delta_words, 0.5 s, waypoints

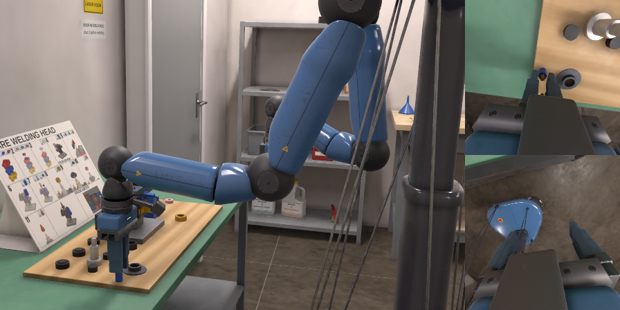R 137 425 1617, 0 100 0, 24 0 97, 94. L -232 485 1111, 0 100 0, 24 0 97, 17. Base. Camera 1395, 1 21 98, 100 -3 0

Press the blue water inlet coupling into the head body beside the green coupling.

R right 0 L down 5 tipaway 0 B500500500
